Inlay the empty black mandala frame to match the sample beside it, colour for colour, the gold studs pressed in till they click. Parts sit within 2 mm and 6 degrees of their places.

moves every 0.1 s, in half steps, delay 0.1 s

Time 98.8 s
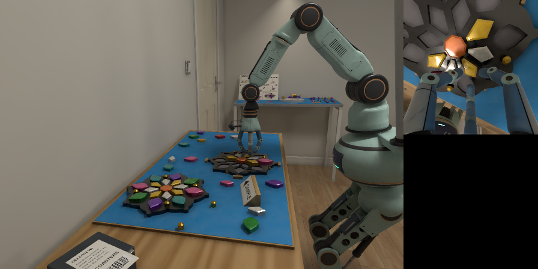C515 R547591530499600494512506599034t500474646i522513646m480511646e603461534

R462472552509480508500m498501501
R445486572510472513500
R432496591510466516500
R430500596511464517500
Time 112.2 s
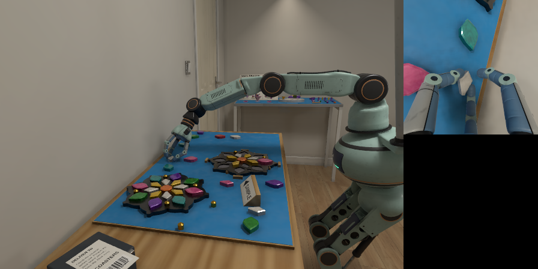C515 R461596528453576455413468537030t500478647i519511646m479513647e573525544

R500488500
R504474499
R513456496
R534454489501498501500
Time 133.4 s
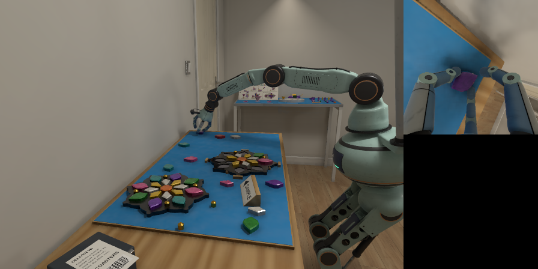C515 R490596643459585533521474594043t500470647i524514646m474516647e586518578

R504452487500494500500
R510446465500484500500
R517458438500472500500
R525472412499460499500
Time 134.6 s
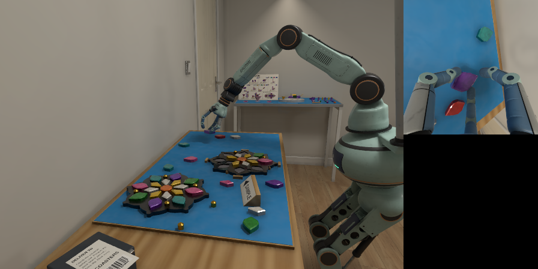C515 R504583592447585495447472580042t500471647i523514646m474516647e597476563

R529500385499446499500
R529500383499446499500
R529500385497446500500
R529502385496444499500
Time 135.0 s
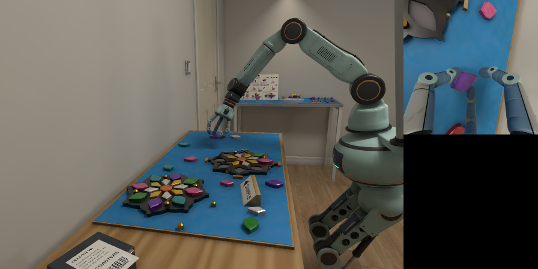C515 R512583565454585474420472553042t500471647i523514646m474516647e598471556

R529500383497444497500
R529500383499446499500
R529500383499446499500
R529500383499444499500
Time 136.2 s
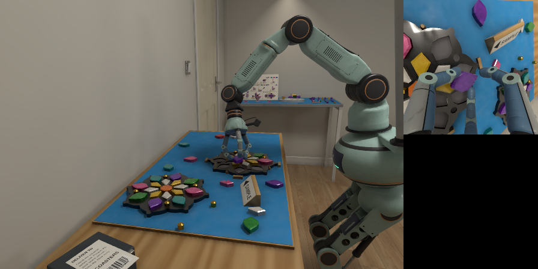C515 R532588493506585448418474448042t500471647i523514646m473516647e590475530

R500520497
R499510501
R501504501500500500500
hold
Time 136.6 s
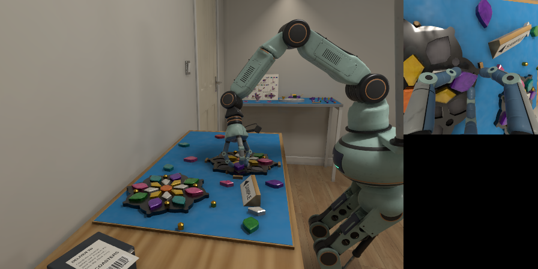C515 R532592492506585448419474447042t500471647i523514646m473516647e589477530

hold
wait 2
R500502497
R501504496500498500500
hold
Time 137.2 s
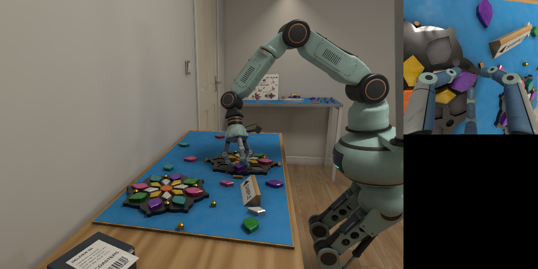C515 R533592492507585448419474447042t500471647i523514646m473516647e589477529

R500502500
hold
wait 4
R501500499
hold
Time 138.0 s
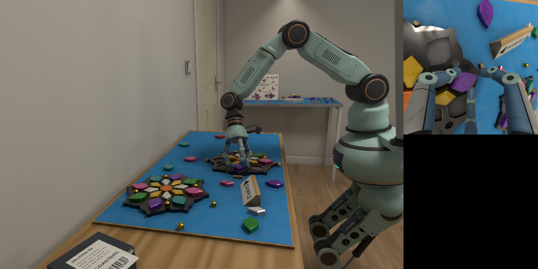C515 R533593492507585448420474446042t500471647i523514646m473516647e588477529

R501502499
R500504500
R500506500
R500506500
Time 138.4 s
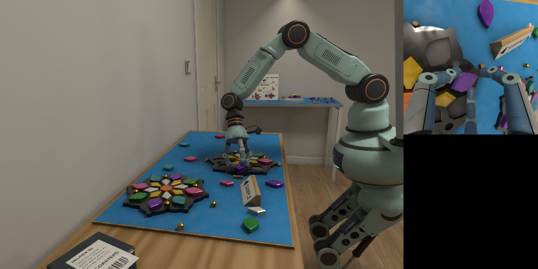C515 R533593491507585448420474446042t500471647i523514646m473516647e588478529

hold
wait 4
R500502500t500502500m502498500
Rt500499500m501500500
Rt500498500i502501500m498501500
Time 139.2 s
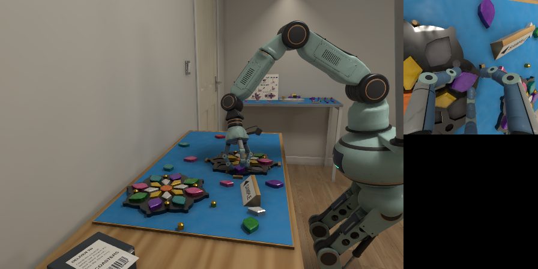C515 R533594491507585448420474446042t500471647i523514646m473517647e588478529

Rt500495500i504502500m496501500
R500496500t500496500
R503488500m497501500
R506474494503500500500t500498500i502501500m499500500
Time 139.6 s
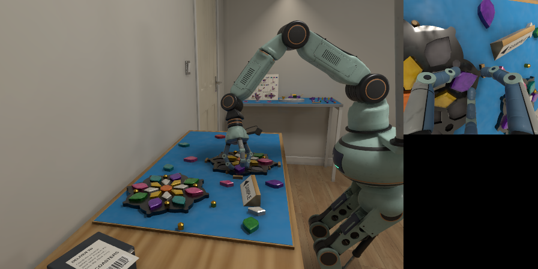C515 R533594491507585448420474446048t500468647i526515646m471518647e588478529

R510464487507502501500m501499500
R524474470517508503500i502501501m501499500
R538486453528512503500
R549494439537514500500
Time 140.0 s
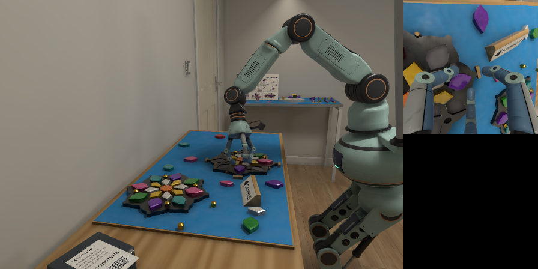C515 R536588488505588453418476447051t500466647i528516646m471517647e593471526

R556496432540516500500
R558500428542518500500
R554506432541518498500
R542516446534514500500
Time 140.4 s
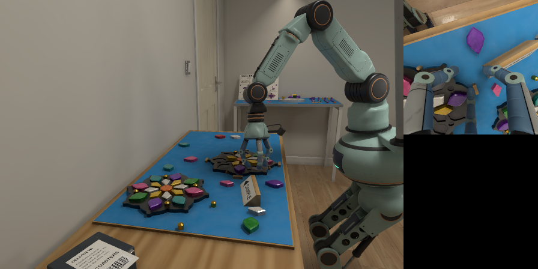C515 R548588475500598480412491453051t500466647i529517647m471517647e602464513

R530522462525510500500
R517518480513506499500
R507512493504504499500
R503506497
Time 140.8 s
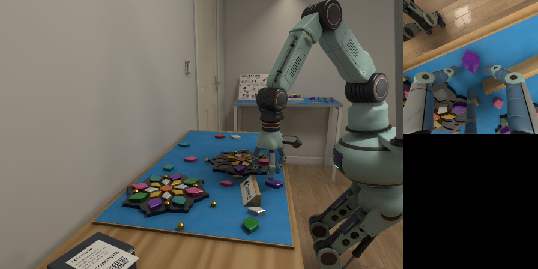C515 R555592466500600500409500459051t500466647i529517647m471517647e603467502

hold
hold
hold
hold
R500506500t500499500i501501500m499501500
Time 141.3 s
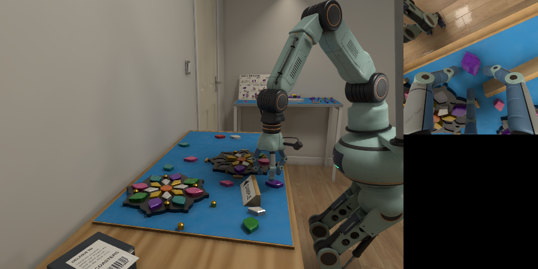C515 R555592466500600500408500460051t500466647i529517647m471517647e603467501

R501512499
R503518497
R503522497m499500500
R501520499
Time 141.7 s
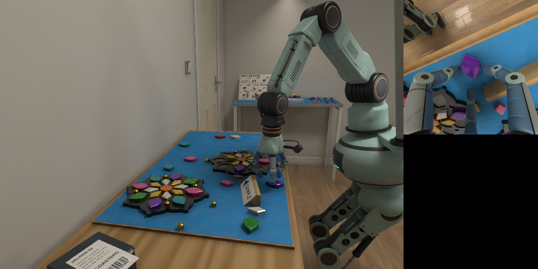C515 R556595466500600500408500460053t500465647i530518647m470518647e602468501

R500516500
hold
R500502500
hold
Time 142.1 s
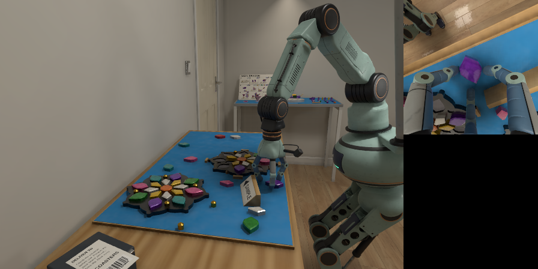C515 R556598465500600500408500460054t500465647i530518647m470517647e601470500

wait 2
Rt500505500i495497500m505497500
hold
Rt500505500i495497500
Rt500505500i496497500m504497500
Rt500502499i497498499m502499499
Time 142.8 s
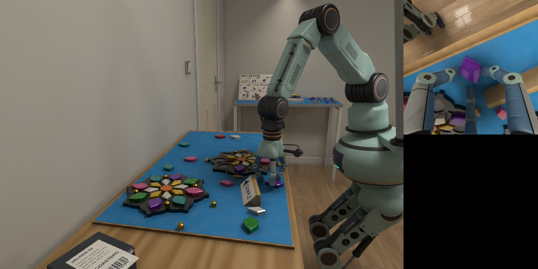C515 R556598465500600500408500460045t500469647i526516647m474515647e601470500

hold
R500496500i498497498
R500490500
R500474506500504500500
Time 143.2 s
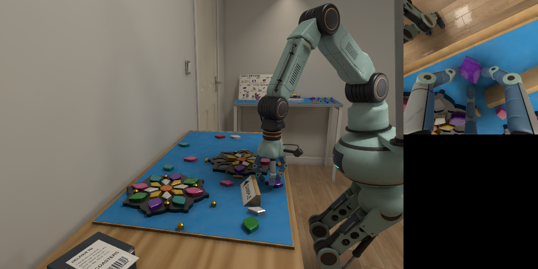C515 R556597465500600500408500460043t500469646i525516647m476514646e601469500

R497456514500510500500
R494452537500522500500
R490466569501538499500
R486480596501552499500
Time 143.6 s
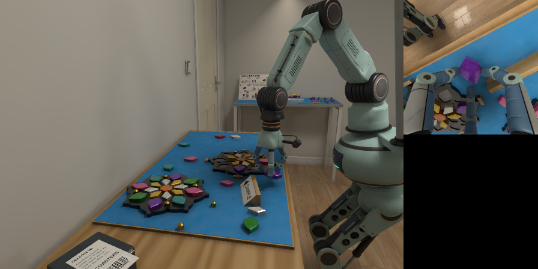C515 R555590470500600500405500468043t500469646i525515646m476514646e604464504

R485492615500564500500
R483498625501572501500
R483500630503574500500
R482500632501574499500
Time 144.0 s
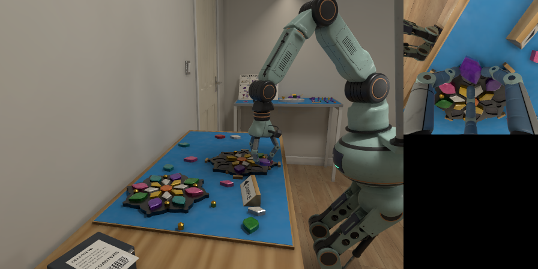C515 R551587497500600500402500521043t500469646i525515646m476514646e605460520

R482500629500572500500
R482500626503570500500
R482500623503568500500
R485504609503562500500
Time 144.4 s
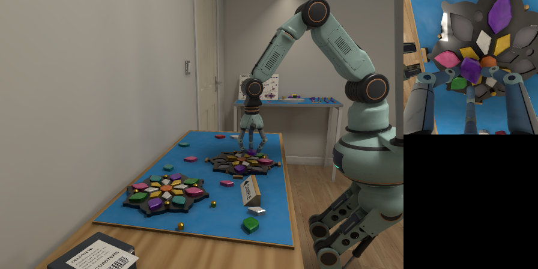C515 R548587522500600499424501564043t500469646i525515646m476514646e604460529

R489510585503546500500
R493518552503530500500
R497528525501516501500
R499528507
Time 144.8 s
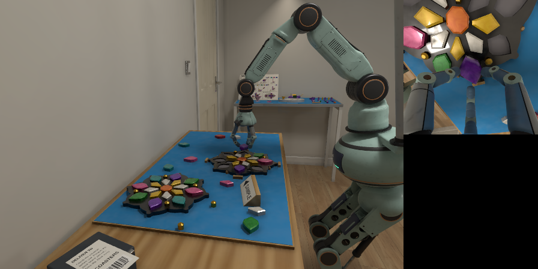C515 R545590542501600500453501588043t500469646i525515646m476514646e602462538

R499520501
R500510500
hold
hold
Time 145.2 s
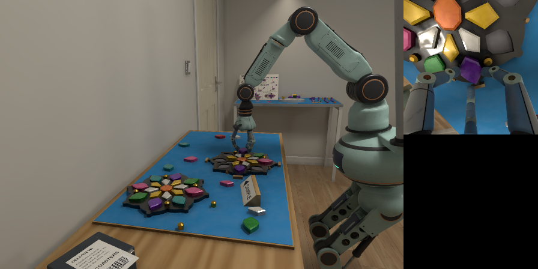C515 R545594543500600500454500589043t500469646i525515646m476514646e599465538

hold
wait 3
R501502499
R501504499
R501506499
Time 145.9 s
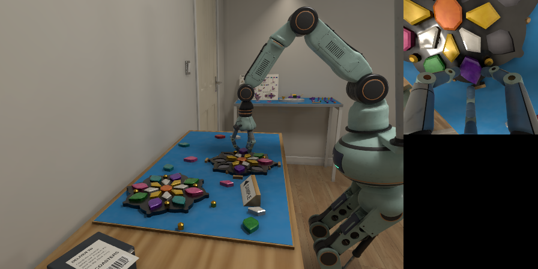C515 R545595543500600500454500589043t500469646i525515646m476514646e599465538

R501508499
R500508500
hold
R500502500
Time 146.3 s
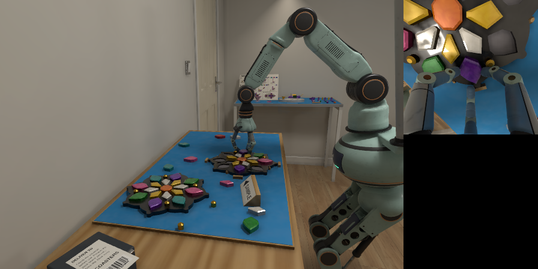C515 R545596543500600500454500589043t500469646i525515646m476514646e599465538

hold
hold
hold
R501502501
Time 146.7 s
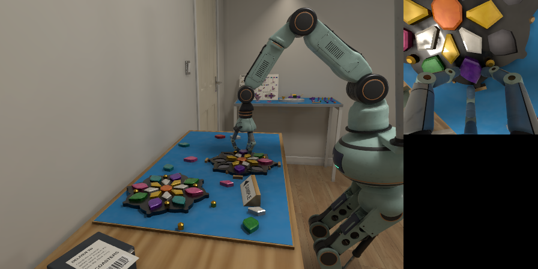C515 R545596543500600500454500589043t500469646i525515646m476514646e599466538

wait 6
Rt500501500i500499500
Rt500499500i499500500
Rt500498500i502501500m498501500
R500500500
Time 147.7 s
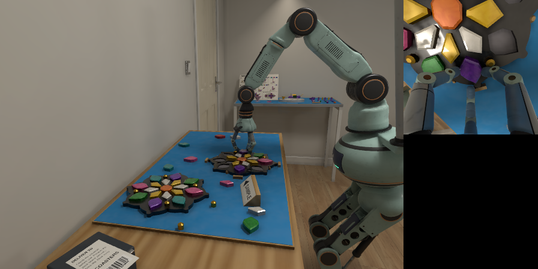C515 R545596543500600500454500589043t500469646i526516646m476514646e599466538

hold
hold
R500496500m498501500
R500488500i501500500
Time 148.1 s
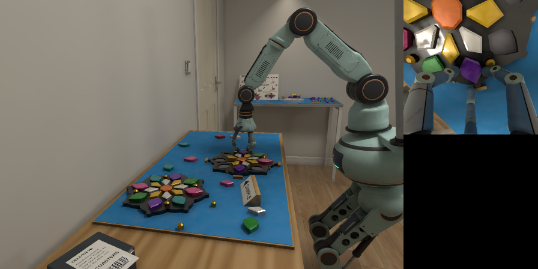C515 R545596543500600500454500589047t500467646i527517646m474515646e599466538

R496474501
R489458506500500503500m498501500
R472458517501498507500
R448472530500496511500m499501500
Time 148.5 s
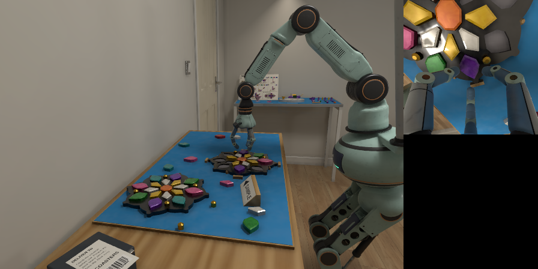C515 R543589544498600500454499589049t500467646i528517646m472516646e602462539

R425484541500496517500
R410494551501496521500
R403500555501496521500m500500501
R401502557500494523500
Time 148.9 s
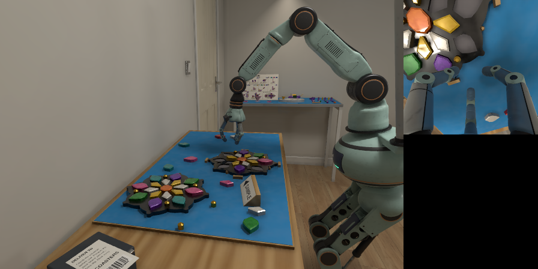C515 R528586552487599500452494587049t500467646i528517646m472517646e599465542

R400502556500494525500
R401502554500494525500
R401502557500494525500
R401504557500494525500
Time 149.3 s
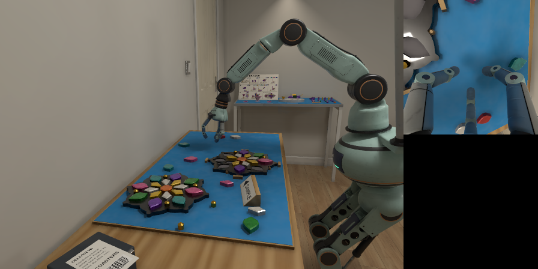C515 R506586564471596499450486585050t500467646i528517646m471517647e592475548

R401504557500496525500
R403506555499496524500
R415512548499496521500
R432522537500496517500
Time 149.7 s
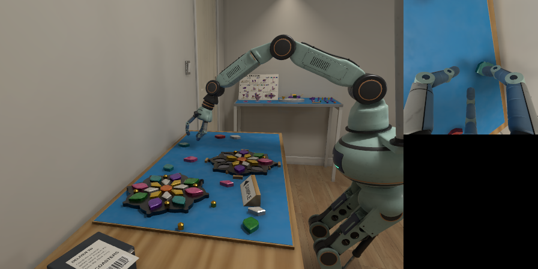C515 R484586576456590497450478584050t500467646i528517646m471517647e585490555

R456522524501498513500
R477516511500498508500
R492508503
hold
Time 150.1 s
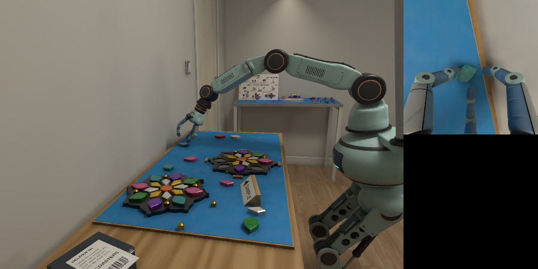C515 R474590581448585495450474582050t500467646i528517646m471517647e581502558

hold
hold
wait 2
R494506500500498500500t500498500i502501500m498501499
R487512499500494500500m498501499
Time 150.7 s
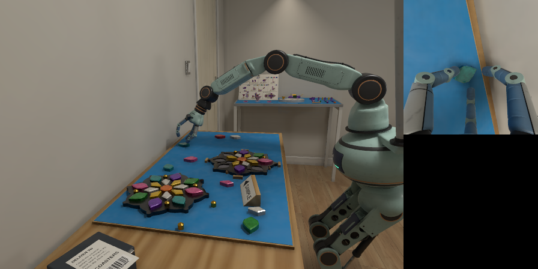C515 R473590581447585495450474582050t500467646i528517646m471517647e581502559

R482520499500490500500m498501500
R482522499500490500500
R489520500
R497514500
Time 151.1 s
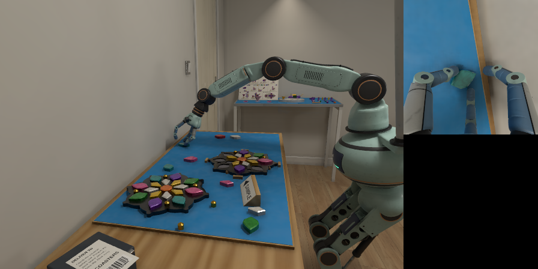C515 R470595581448585492444474579054t500465646i530518646m469518647e579511560

R500508500
hold
hold
hold
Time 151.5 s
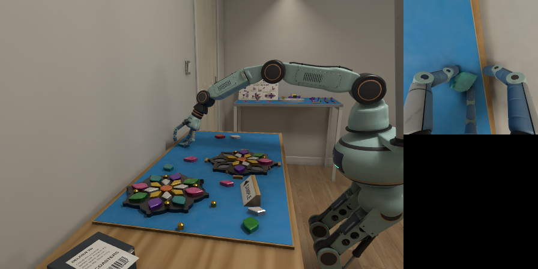C515 R469596581448585492445474579054t500465646i530518646m469518647e579512560

hold
Rt500504500i496498500m504497500
hold
Rt500504500i496498500m504497500
Rt500504500i497498500m504498500
Rt500499500i497498500m501500500
Rt500501500i499499500m503498499
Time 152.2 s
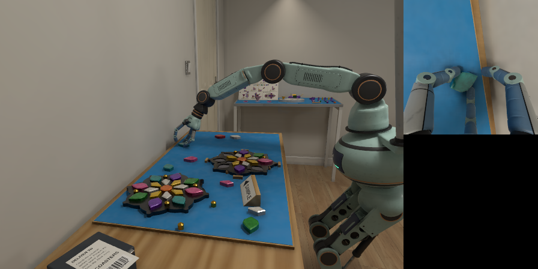C515 R469596581448585492445474579045t500470647i526515646m473516647e579512560

R500496500t500502499
R500488500i499499500m503497499
R504472496500496500500t500503499
R510454490500492500500
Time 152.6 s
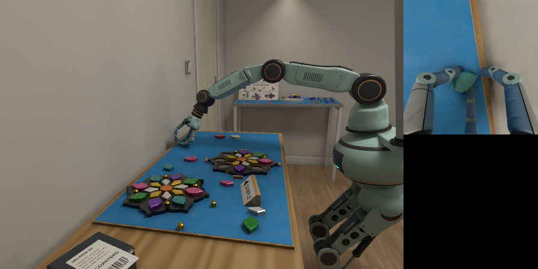C515 R469595581448585492445473579044t500469646i525514646m474516647e579511560

R524448476500480500500
R545462455500464500500m502497499
R565476435499448499500
R576490421499436499500
